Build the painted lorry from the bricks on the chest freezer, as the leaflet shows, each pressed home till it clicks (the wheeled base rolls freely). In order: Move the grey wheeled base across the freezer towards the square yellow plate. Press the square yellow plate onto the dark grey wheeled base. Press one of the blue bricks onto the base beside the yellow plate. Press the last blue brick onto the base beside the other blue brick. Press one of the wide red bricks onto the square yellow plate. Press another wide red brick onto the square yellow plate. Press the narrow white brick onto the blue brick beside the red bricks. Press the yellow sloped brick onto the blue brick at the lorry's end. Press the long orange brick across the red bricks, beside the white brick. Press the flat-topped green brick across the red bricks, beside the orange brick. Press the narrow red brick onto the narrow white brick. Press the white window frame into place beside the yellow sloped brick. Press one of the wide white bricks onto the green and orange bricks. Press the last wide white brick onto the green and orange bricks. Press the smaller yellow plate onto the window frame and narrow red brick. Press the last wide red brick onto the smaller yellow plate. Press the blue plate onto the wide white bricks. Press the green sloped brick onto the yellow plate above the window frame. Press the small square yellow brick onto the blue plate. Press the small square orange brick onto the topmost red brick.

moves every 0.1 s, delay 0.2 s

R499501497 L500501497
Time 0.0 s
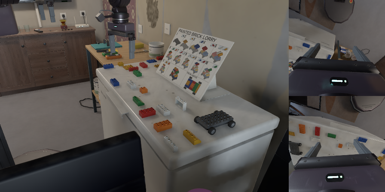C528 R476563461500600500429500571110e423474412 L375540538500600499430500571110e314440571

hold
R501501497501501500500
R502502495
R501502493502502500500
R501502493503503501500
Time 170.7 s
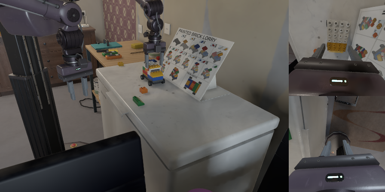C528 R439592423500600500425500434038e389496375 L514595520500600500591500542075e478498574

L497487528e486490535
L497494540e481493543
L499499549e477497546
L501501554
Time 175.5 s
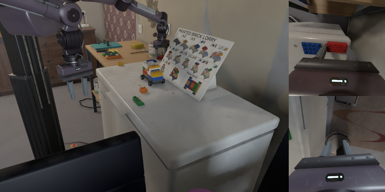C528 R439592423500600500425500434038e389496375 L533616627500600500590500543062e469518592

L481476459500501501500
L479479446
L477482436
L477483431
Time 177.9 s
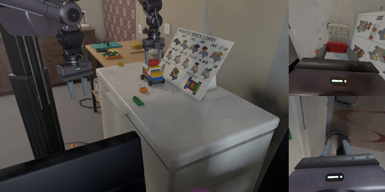C528 R439592423500600500425500434038e389496375 L513592523500600500591500542062e477495577

hold
hold
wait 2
L503502499
hold
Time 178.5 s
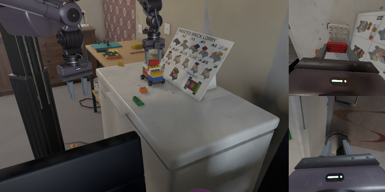C528 R439592423500600500425500434038e389496375 L513592523500600500591500542062e477495577

hold
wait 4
L500501499
L498501500
hold
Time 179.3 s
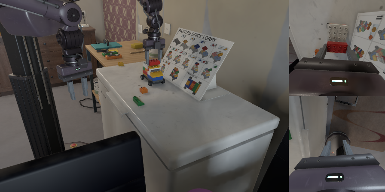C528 R439592423500600500425500434038e389496375 L513592523500600500591500542062e477495577

hold
L501502498
L501503498
hold
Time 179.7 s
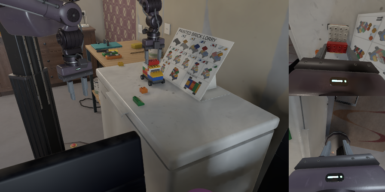C528 R439592423500600500425500434038e389496375 L512592524500600500591500542062e477495578

L501503499
L501504499
L501504499
L501505499
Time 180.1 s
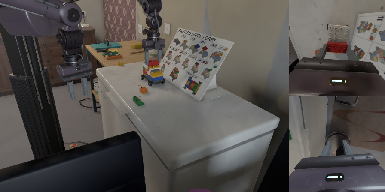C528 R439592423500600500425500434038e389496375 L512593524500600500591500542062e477496577

L501508499
L501510499
L501512500
L500513500
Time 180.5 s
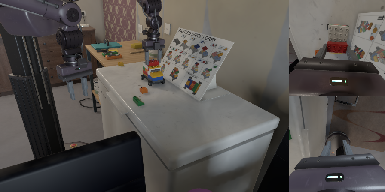C528 R439592423500600500425500434038e389496375 L512593523500600500591500542062e477496577

L500514501501499501500
L500513501
L500514501
hold
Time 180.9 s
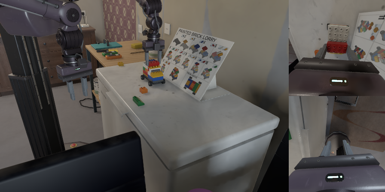C528 R439592423500600500425500434038e390496375 L513594523500600500591500542062e477497577

hold
hold
L500508502
L500504502
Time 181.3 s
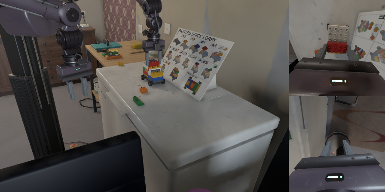C528 R439592423500600500425500434038e390496375 L513594523500600500591500542062e477497576

L500502501
L500502500501500501513
L500501499
hold
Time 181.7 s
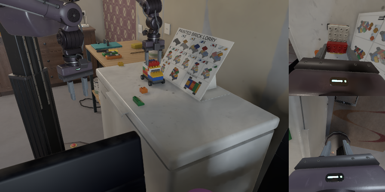C528 R439592423500600500425500434038e390496375 L512594523500600500591500542062e477497577

hold
L501501499
hold
hold
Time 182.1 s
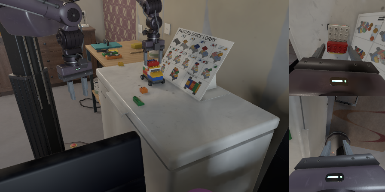C528 R439592423500600500425500434038e389496375 L512594524500600500591500542075e477497577

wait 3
L501498498
L501493500
L501482505
L501474512500500500497e489484524
L503474525
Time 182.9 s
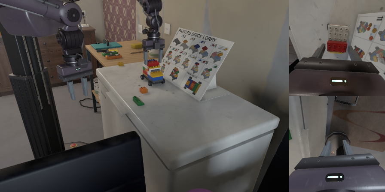C528 R439592423500600500425500434038e389496375 L512592524500600500591500542075e477496577

L502480539e479486540
L503490551e474489544
L504499557500499500500e472499545
L503509560e470507545
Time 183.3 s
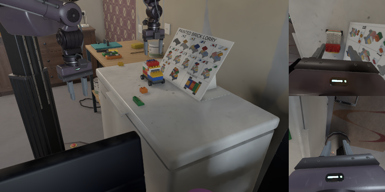C528 R439592423500600500425500434038e390496375 L513582532500600500591500542075e472490587

L503516560e471514540
L503524560
L504529561
L504533561
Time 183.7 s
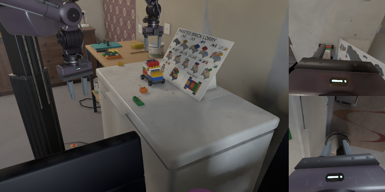C528 R439592423500600500425500434038e389496375 L513583562500600499590500543072e461491603

L503534560
L503535559e484519515
L503535557e488519510
L503530547e493515506
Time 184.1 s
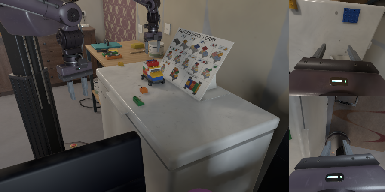C528 R439592423500600500425500434038e389496375 L514595585500600499590500543072e453498612

L503523534e497508502
L502514519
L501506507
L500503501
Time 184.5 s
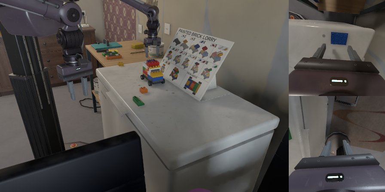C528 R439592423500600499425500434038e389496375 L515609609500600500590501543072e452504613

hold
hold
hold
L500505499
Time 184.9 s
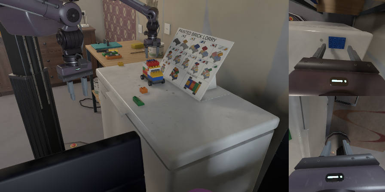C528 R439592423500600500425500434038e389496375 L515611613500600500590500543072e452505613

L499509499
L499512499500499500500e499507501
L499514499e500508500
L500513500e502507500
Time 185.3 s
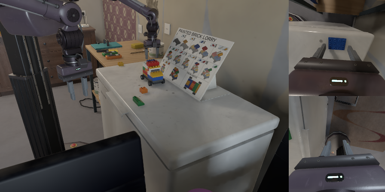C528 R439592423500600500425500434038e389496375 L515613613500600500590500543072e452505613

L501511499501500500479
L500507498
L500503498
L500502499
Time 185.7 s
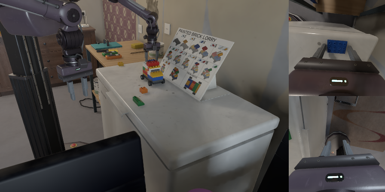C528 R439592423500600500425500434038e389496375 L515618613500600500590500543072e453508612

hold
hold
hold
hold
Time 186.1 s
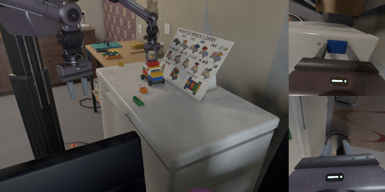C528 R439592423500600500425500434038e389496375 L515619613500600501590500543062e454508612

L500498497
L500492495
L500479488
L498468478
L497463463
L496463450
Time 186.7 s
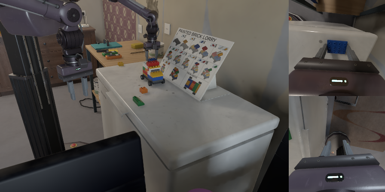C528 R439592423500600500425500434038e389496375 L514614611500600501590500543062e452507613

L496468441500501501500
L496475437
L496479436e510491492
L495481436
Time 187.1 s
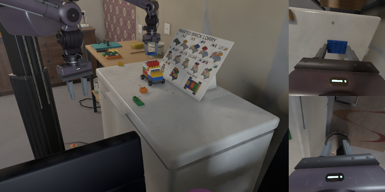C528 R439592423500600500425500434038e389496375 L513598591500600501590499543062e451503614

L495485437
L495490437499501501500e519490479
L496496438e519489477
L496500441500501500500e518490475
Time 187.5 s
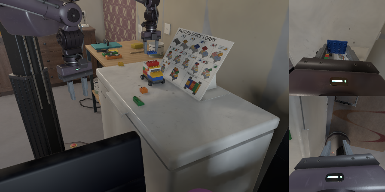C528 R439592423500600500425500434038e389496375 L511589564500600501590500543062e460500606

L496502452e513489479
L498501463
L499502478
L500505490
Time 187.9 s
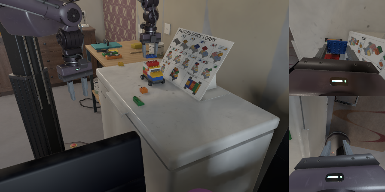C528 R439592423500600500425500434038e389496375 L509588539500600501591500541062e470495592

L502507496
L501510498
L501510498
L501509498
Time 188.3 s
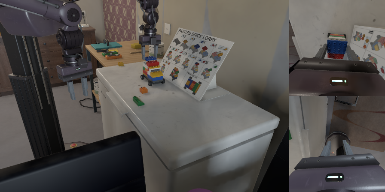C528 R439592423500600499425500434038e390496375 L508589533500600500591500542062e472495588

L502506497
L502504497
hold
hold
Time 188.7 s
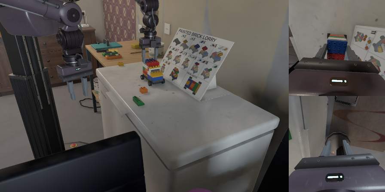C528 R439592423500600500425500434038e389496375 L508593533500600500591500541062e473497587

hold
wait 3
L500502498
L500503498
L500503498
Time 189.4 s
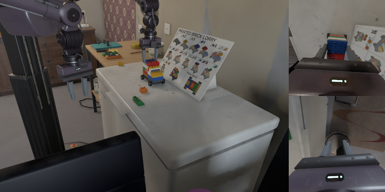C528 R439592423500600500425500434038e389496375 L508593533500600500591500542062e473497587

L501503499
L501503499
L501503499
L501503498
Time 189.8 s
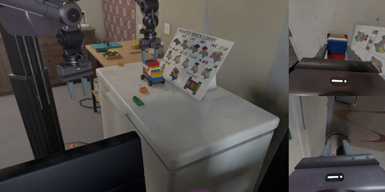C528 R439592423500600500425500434038e389496375 L508594533500600500591500541062e473497586

L501504498
L501507499
L501509499
hold
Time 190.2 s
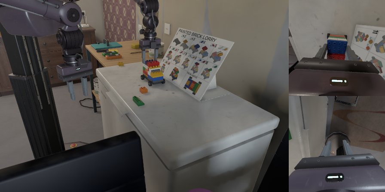C528 R439592423500600500425500434038e389496375 L508594532500600500591500542062e473497586

L500509500
hold
hold
L500506500
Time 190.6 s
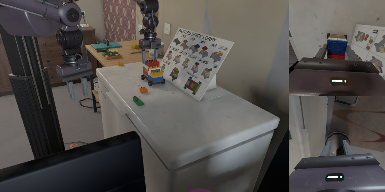C528 R439592423500600500425500434038e390496375 L508594532500600500591500542062e473498586

L500503500500500500510
hold
hold
L500502499
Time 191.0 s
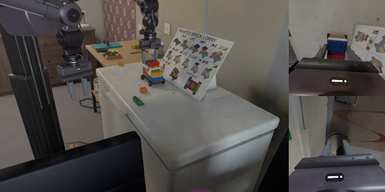C528 R439592423500600500425500434038e390496375 L508594532500600500591500542062e473498587

hold
L501496498
L502493499
L501493499
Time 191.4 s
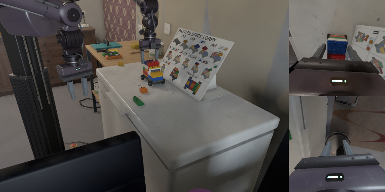C528 R439592423500600500425500434038e389496375 L508594533500600500591500542072e473498587

L501496499
L501498498
hold
hold
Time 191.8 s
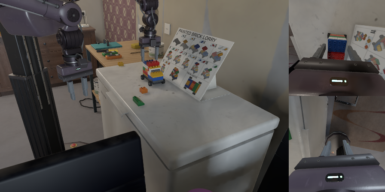C528 R439592423500600500425500434038e389496375 L508591533500600500591500542072e473496587

L501502499500500500465
hold
hold
hold
hold
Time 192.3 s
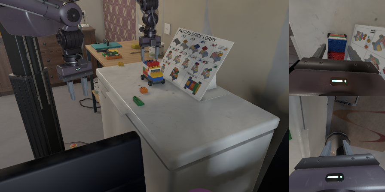C528 R439592423500600500425500434038e389496375 L508591533500600500591500542070e473496588

hold
hold
L501503498
L501505498
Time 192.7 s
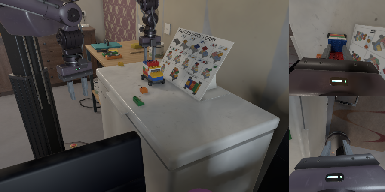C528 R439592423500600500425500434038e389496375 L508591533500600500591500542037e473496588

L501507499
L501508499
L501511500
L501514500501500501500
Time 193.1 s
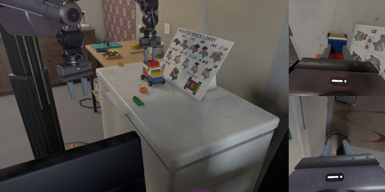C528 R439592423500600500425500434038e389496375 L508592532500600499591500542037e473497587

L500516501
L500517502
L500517502
L500517502
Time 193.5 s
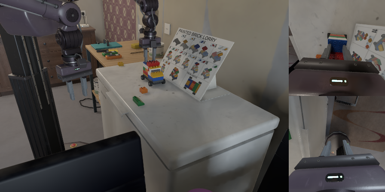C528 R439592423500600500425500434038e390496375 L508593532501600499591500542037e473497587

L500518502
L500519503
L499520503
hold
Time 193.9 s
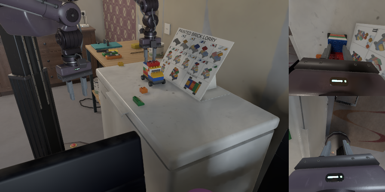C528 R439592423500600500425500434038e390496375 L509593531501600499591500542037e473498586

hold
L499514504e495499510
L499509504
L500504502
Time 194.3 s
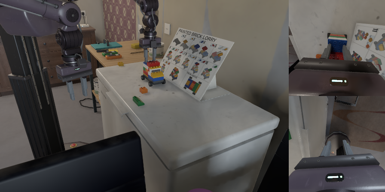C528 R439592423500600500425500434038e390496375 L508593532501600499591500542037e473498586

L500500501
L500498500
L500496498
hold
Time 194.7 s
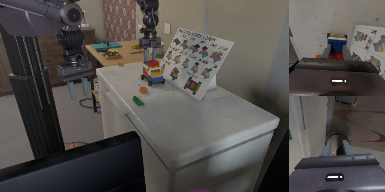C528 R439592423500600500425500434038e390497375 L508592533500600500591500542037e473497587

hold
hold
L502502499
hold
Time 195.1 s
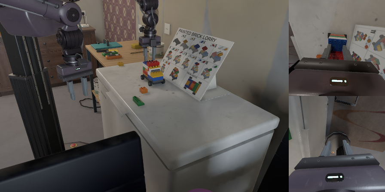C528 R439592423500600500425500434038e389497375 L508591532500600500591500542037e473496587

hold
L500497497500501500500
L500491495500503500539
L498481485500508500500
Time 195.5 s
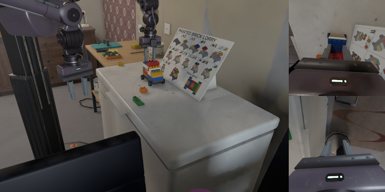C528 R439592423500600500425500434038e389496375 L508591533500600500591500542037e473496587

L495475473500515500500e500477492
L492479457501525500500e505475478
L489490445501533500500e508484469
L488505438500538500500e509493462
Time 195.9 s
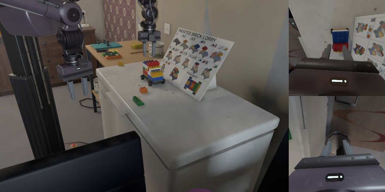C528 R439591423500600499425500434038e389496375 L506582524500600500597500525040e474491584

L488517436500539500500
L487530436500540500500
L487539436500540500500
L486545436500539500500
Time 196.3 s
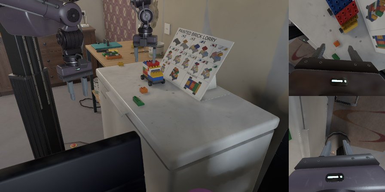C528 R439592423500600500425500434038e389496375 L500585497500600500595500468076e479487562

L487546438499537500500
L489542446499533500500
L492535458500526500500
L497522474500515499500
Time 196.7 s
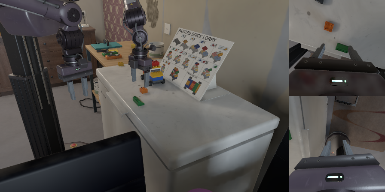C528 R439592423500600500425500434038e390496375 L494603470499600500561500421076e478497533

L500512488499507499500
L502506495499503500500
hold
hold
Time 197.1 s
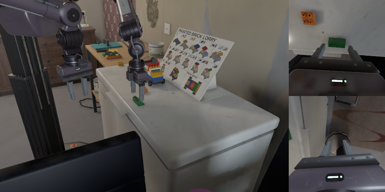C528 R439592423500600500425500434038e390496375 L492611461500600500543500410076e473504519

hold
L501505499
L501509499
L502513499501499500500
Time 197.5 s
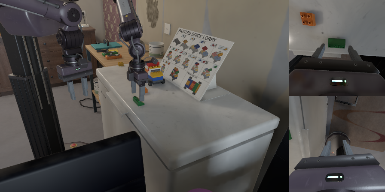C528 R439592423500600500425500434038e390496375 L492611461500600500543500410076e472505519

L502515499
L501514498
L501510498500500500475
L501507498
